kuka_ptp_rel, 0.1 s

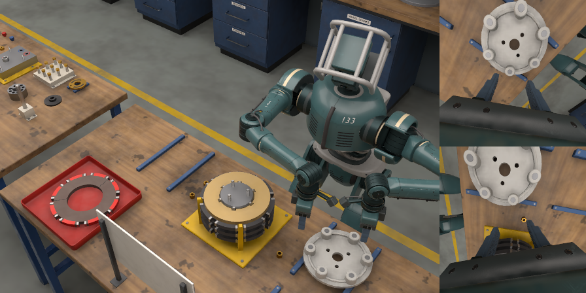R joints 98 -6 -87 71 -83 95 144, 437 110 191, 0 -1 -100, 92 40 -1, 58. L joints 116 71 -106 125 -78 93 167, 353 288 190, 0 0 -100, -92 -40 0, 58. Torso joints 357. Base. Camera 1388 624 1490, -54 -50 -68, -66 75 -3

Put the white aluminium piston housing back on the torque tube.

R: PTP_REL {A1 -1.75, A2 -1.86, A3 -1.48, A4 -1.71, A5 -1.23, A6 -1.74, A7 -0.67}
L: PTP_REL {A1 -2.48, A2 1.80, A3 -1.30, A4 0.56, A5 -3.10, A6 -2.02, A7 -0.62}
